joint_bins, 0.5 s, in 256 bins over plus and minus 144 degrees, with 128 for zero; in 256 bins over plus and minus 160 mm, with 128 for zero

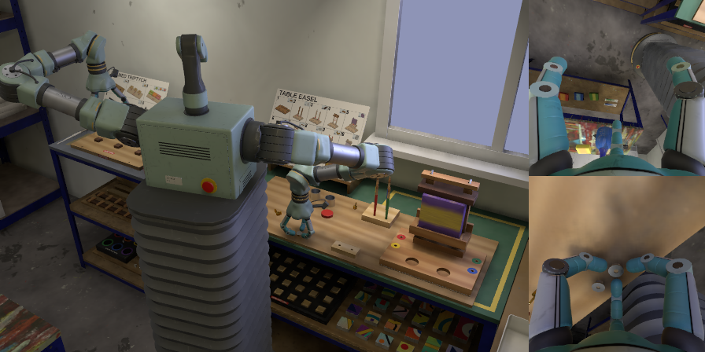R joints 62 47 -110 122 -154 82 67, 312 -209 18, 0 1 -100, -100 7 0, 30, tips 0 -23 133, 19 12 132, -20 11 132. L joints 37 113 -18 125 -102 118 -76, 243 461 440, 0 0 -100, 48 -88 0, 142, tips 0 82 147, 71 -41 147, -71 -41 147. Torso joints 464. Base. Camera -1136 -600 1131, 81 29 -50, 32 -95 -3

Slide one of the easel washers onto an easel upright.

128 128 128 128 128 128 128 30 128 134 128 123 124 128 133 125 128 128 128 128 128 128 128 128 255 128 128 128 128 128 128 128 128 128 128 128 128 128
